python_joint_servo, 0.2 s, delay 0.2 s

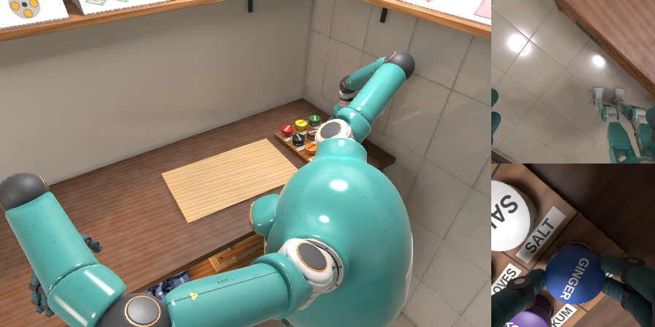R joints 71 138 -118 95 -57 51 -53, 43 -697 65, 0 0 -100, -100 -9 0, 45, tips 0 -31 145, 12 30 146, -12 32 146. L joints 120 82 -96 86 -65 97 -63, 460 368 312, 0 0 -100, 0 -100 0, 126, tips 0 75 145, 12 -74 147, -12 -74 147. Torso joints 486. Base. Camera -21 614 938, 28 -72 -64, -94 -35 -1
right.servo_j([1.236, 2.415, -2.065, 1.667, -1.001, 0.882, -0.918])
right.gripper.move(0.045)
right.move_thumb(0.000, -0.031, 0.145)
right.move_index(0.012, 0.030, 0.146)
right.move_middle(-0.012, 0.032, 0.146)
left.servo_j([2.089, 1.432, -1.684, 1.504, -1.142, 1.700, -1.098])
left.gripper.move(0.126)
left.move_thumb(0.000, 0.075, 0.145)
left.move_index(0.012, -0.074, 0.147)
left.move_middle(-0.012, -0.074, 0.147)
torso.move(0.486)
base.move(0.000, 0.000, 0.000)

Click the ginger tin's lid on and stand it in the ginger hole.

right.servo_j([1.236, 2.427, -2.054, 1.667, -0.992, 0.896, -0.928])
right.gripper.move(0.050)
right.move_thumb(0.000, -0.035, 0.145)
right.move_index(0.012, 0.033, 0.146)
right.move_middle(-0.012, 0.034, 0.146)
